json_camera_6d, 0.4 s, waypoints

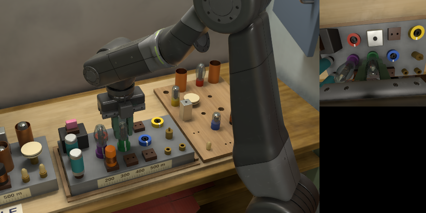R -97 67 1039, -1 81 59, 93 -22 31, 24. Base. Camera 1575, 1 -81 -59
{"arm": {"position": [-0.097, 0.067, 1.039], "rotation": [-0.377, -0.551, 0.744, 0.926, -0.215, 0.310], "gripper": 0.024}, "base": [0.000, 0.000, 0.000]}

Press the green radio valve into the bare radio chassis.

{"arm": {"position": [-0.097, 0.069, 1.040], "rotation": [-0.377, -0.551, 0.744, 0.926, -0.216, 0.310], "gripper": 0.035}, "base": [0.000, 0.000, 0.000]}
